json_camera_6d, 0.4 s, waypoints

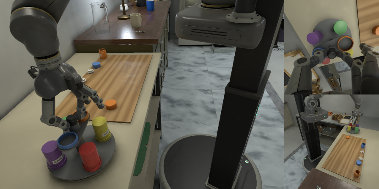R -209 72 584, 8 82 56, 52 -52 68, 25, tips 0 -25 174, 30 95 176, 0 23 177, -30 95 176. Base. Camera 533, -8 -82 -56
{"arm": {"position": [-0.209, 0.072, 0.584], "rotation": [-0.851, -0.235, 0.470, 0.519, -0.517, 0.681], "gripper": 0.025, "thumb": [0.000, -0.025, 0.174], "index": [0.030, 0.095, 0.176], "middle": [0.000, 0.023, 0.177], "ring": [-0.030, 0.095, 0.176]}, "base": [0.000, 0.000, 0.000]}

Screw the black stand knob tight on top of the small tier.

{"arm": {"position": [-0.209, 0.071, 0.584], "rotation": [-0.849, -0.241, 0.471, 0.523, -0.512, 0.681], "gripper": 0.031, "thumb": [0.000, -0.028, 0.175], "index": [0.030, 0.095, 0.176], "middle": [0.000, 0.027, 0.177], "ring": [-0.030, 0.096, 0.175]}, "base": [0.000, 0.000, 0.001]}
